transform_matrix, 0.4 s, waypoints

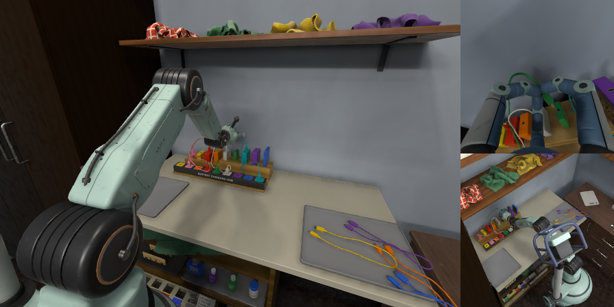R 820 79 217, 98 4 -20, -15 -55 -82, 3, tips 0 -2 132, 13 7 132, -11 7 131. Base. Camera -149 -291 551, 85 35 -40, 38 -93 0
matrix: 0.141 -0.152 0.978 0.820 -0.836 -0.547 0.036 0.079 0.530 -0.823 -0.204 0.217; gripper: 0.003; thumb: 0.000 -0.002 0.132; index: 0.013 0.007 0.132; middle: -0.011 0.007 0.131
base: 0.000 0.000 0.000

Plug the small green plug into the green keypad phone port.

matrix: 0.115 -0.131 0.985 0.834 -0.843 -0.537 0.027 0.079 0.525 -0.833 -0.172 0.212; gripper: 0.000; thumb: 0.000 0.001 0.130; index: 0.009 0.004 0.130; middle: -0.009 0.006 0.130
